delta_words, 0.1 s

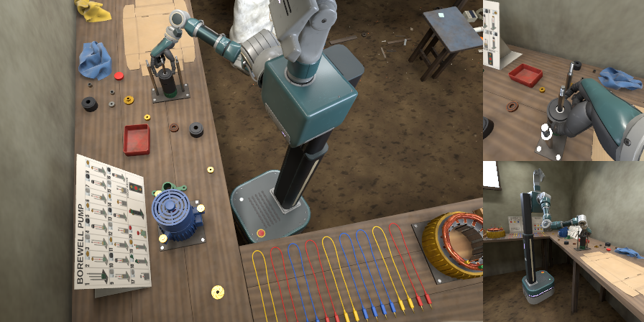R -295 1096 932, 11 86 -49, -98 0 -21, 36, tips 16 11 124, 16 79 125, 7 45 63, -10 42 56, -22 42 51. Base. Camera 2036, 2 90 43, 100 -3 0

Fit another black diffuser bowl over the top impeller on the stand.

R right 1 near 4 tipaway 0 close 15t500522497i502480496m500500500r500499501l500500500
